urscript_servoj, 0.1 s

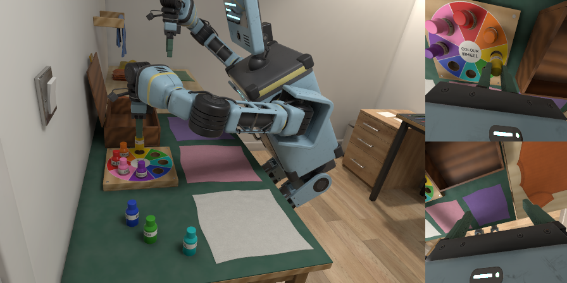R joints 161 43 -88 92 -61 115 -124, 468 -249 321, 0 0 -100, 0 -100 0, 110. L joints 132 25 -87 82 -84 97 -122, 582 126 105, 0 1 -100, 0 -100 -1, 21. Torso joints 294. Base. Camera 547 1062 551, -21 -87 -44, -98 19 11
servoj([2.8055, 0.7571, -1.5362, 1.6026, -1.0561, 2.0068, -2.1711]) # right
rq_move(0) # right
servoj([2.3045, 0.4365, -1.5246, 1.4330, -1.4642, 1.6982, -2.1343]) # left
rq_move(207) # left
set_torso([0.294])
set_base([0.000, 0.000, 0.0000])

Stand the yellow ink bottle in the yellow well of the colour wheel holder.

servoj([2.2900, 0.4400, -1.5290, 1.4400, -1.4758, 1.6846, -2.1327]) # left
rq_move(220) # left
set_base([0.000, 0.000, -0.0001])
